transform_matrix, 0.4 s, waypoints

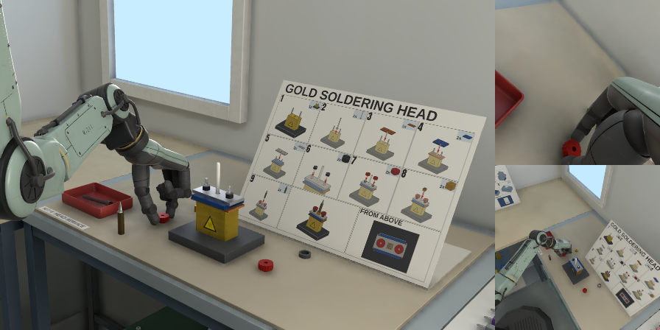R 521 274 878, 3 -13 -99, 99 17 1, 10, tips 20 35 149, 21 76 150, 8 52 89, -13 48 79. Camera -101 -682 1360, 63 71 -32, 76 -65 4
matrix: -0.169 0.985 0.031 0.521 0.976 0.172 -0.135 0.274 -0.138 0.008 -0.990 0.878; gripper: 0.010; thumb: 0.020 0.035 0.149; index: 0.021 0.076 0.150; middle: 0.008 0.052 0.089; ring: -0.013 0.048 0.079

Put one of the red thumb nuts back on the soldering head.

matrix: -0.169 0.985 0.031 0.521 0.976 0.172 -0.135 0.271 -0.138 0.007 -0.990 0.902; gripper: 0.000; thumb: 0.021 0.051 0.144; index: 0.023 0.061 0.145; middle: 0.008 0.052 0.082; ring: -0.013 0.049 0.073
